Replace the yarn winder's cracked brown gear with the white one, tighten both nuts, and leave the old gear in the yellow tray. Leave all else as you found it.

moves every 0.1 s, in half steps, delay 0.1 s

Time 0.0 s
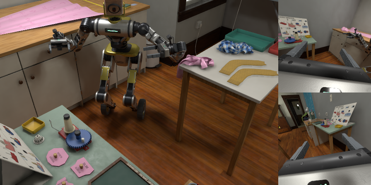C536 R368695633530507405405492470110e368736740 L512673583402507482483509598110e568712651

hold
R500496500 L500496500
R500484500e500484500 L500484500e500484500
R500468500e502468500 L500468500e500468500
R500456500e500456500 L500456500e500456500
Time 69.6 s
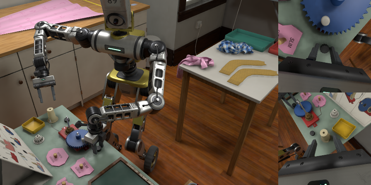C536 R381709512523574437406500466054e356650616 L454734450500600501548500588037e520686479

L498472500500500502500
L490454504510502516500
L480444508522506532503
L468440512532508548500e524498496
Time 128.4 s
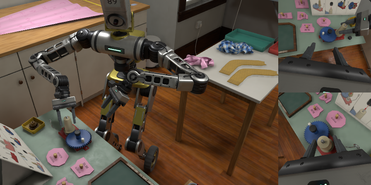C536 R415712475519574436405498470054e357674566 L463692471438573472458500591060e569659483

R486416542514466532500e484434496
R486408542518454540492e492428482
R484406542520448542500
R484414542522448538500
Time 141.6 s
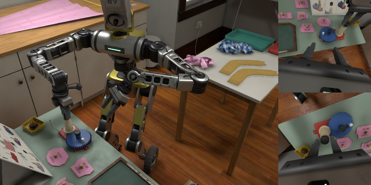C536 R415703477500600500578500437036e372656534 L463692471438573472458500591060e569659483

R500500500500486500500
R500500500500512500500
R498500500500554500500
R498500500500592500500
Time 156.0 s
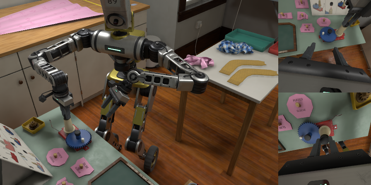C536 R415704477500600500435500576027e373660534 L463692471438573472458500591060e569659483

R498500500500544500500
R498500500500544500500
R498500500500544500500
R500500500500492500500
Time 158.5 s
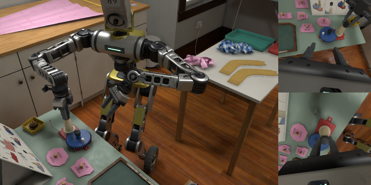C536 R415704477500600500511500599027e373661534 L463692471438573472458500591060e569659483

R500500500500502500511
hold
hold
R500498500
R500488500
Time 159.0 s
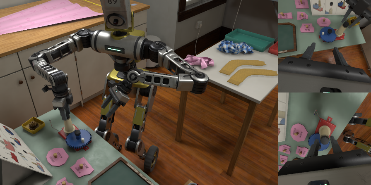C536 R415704477500600500512500599038e373661534 L463692471438573472458500591060e569659483

R500474502500498500500
R500462504498480498500
R498456508496460494500
R494462516492444490500
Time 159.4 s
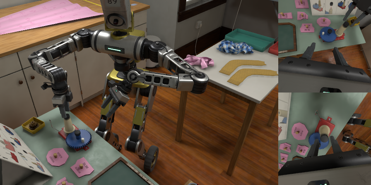C536 R415698477501600499502501600038e372658535 L463692471438573472458500591060e569659483

R492474522488434486522
R492482524486430486500
R492488526484432488500
R492492528480432490500
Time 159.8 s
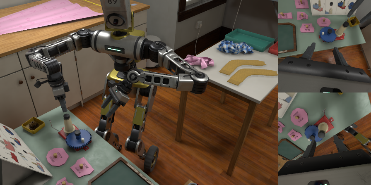C536 R413692482512599493456512589060e365659543 L463692471438573472458500591060e569659483

R490494530478432490500
R490496530478432490500
R490496528476432492500
R490498528472434494500
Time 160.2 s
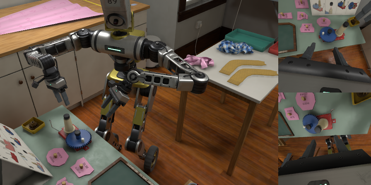C536 R411691488525596486421528554060e359662554 L463692471438573472458500591060e569659483

R490500530470436494500
R490500530470436496500
R490500528468436498500
R490500528464436498500
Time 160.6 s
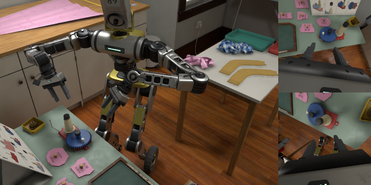C536 R409691494536591480408538504060e354664566 L463692471438573472458500591060e569659483

R490502530462438498500
R488502530460440500500
R488502530460442502500
R490502528458442502500
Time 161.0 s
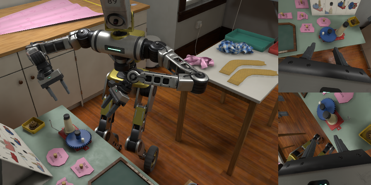C536 R407691501547584474417532453060e352666580 L463692471438573472458500591060e569659483

R490502528456444502500
R490502530456448504500
R490502530460456504500
R490502526472470502500
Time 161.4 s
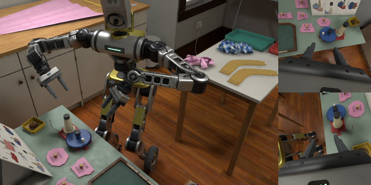C536 R405692507557576469443509419060e351665593 L463692471438573472458500591060e569659483

R490502522484482502500
R494502512
hold
R500500500
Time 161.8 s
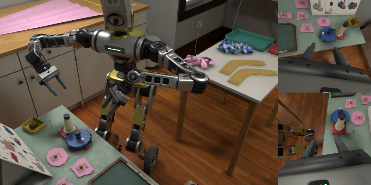C536 R403692511560573467452500412060e352663597 L463692471438573472458500591060e569659483

hold
hold
hold
hold
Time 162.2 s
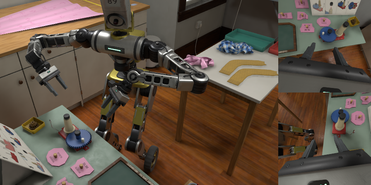C536 R403692511560573468452500412060e352663597 L463692471438573472458500591060e569659483

hold
hold
hold
hold
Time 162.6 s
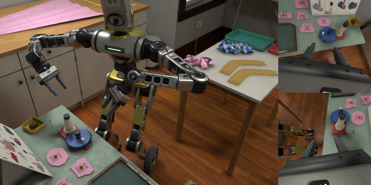C536 R403692511560573468452500412060e352663597 L463692471438573472458500591060e569659483

done
